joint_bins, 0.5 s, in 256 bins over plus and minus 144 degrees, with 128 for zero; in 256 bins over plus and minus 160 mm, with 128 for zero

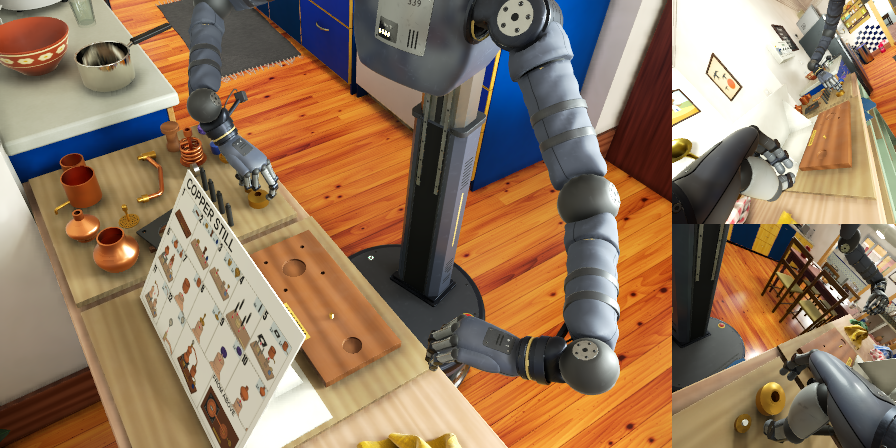R joints 40 61 -72 107 96 -55 -71, 365 -201 863, 0 0 -100, -20 98 0, 66, tips 15 6 124, 24 87 126, 6 87 125, -10 40 66, -21 39 60. L joints 29 46 -3 52 107 -98 -94, 514 412 967, 13 -48 -87, -23 83 -50, 4, tips 15 -37 124, 21 -56 125, 4 -56 126, -12 -57 122, -27 -59 109. Torso joints 793. Base. Camera 1017 637 1758, -53 -48 -70, -67 74 0

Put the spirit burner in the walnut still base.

126 126 128 125 128 129 126 168 128 128 128 128 128 128 128 128 128 128 128 127 128 128 128 128 128 128 128 128 128 128 10 128 128 128 128 128 128 128 128 128 128 128 128 128 128 128 128 128 128 128
